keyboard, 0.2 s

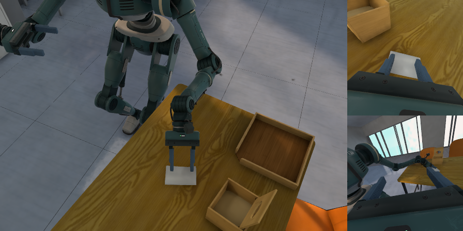R -417 558 781, 99 7 -10, -10 2 -99, 110. L 29 823 457, -1 63 -78, -100 1 2, 55. Camera 1618, 0 77 64, 100 0 0

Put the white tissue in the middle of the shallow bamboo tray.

L> f4
